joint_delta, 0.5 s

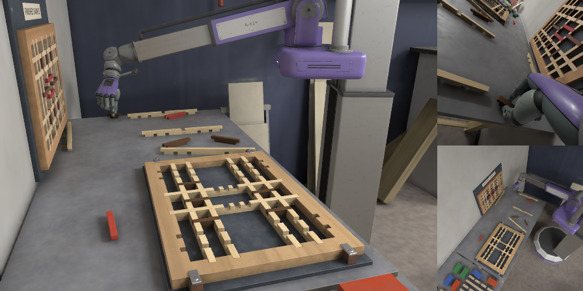R joints 1 76 280 38 -80 -99, 775 95 820, 0 0 -100, 1 100 0, 0, tips 15 39 121, 16 61 122, 6 35 84, -9 30 75, -17 31 67. Torso joints 700. Base. Camera 293 1492 1202, 5 -94 -34, -100 -5 0

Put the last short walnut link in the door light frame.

R500512496499491508501t501514494i502485496m501497493r500498493l502500492 B500500500
